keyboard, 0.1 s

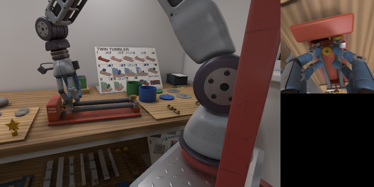R -254 206 620, 19 98 3, -15 0 99, 28, tips 18 -22 147, 18 22 146, -18 21 146, -18 -20 146. Base. Camera 290, 1 28 96, 100 -3 0

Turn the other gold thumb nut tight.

> a2 w3 q11 x1 ring 0 -1 1
